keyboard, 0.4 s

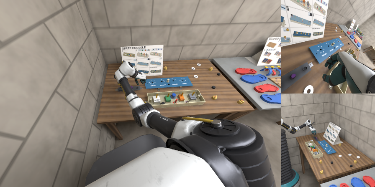R -4 566 550, 0 100 -1, 87 1 49, 24, tips 15 27 124, 24 66 126, 6 66 125, -10 41 66, -21 39 60. Base. Head -25 52. Camera 704, 0 79 61, 100 0 0

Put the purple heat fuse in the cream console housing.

> a22 w13 q25
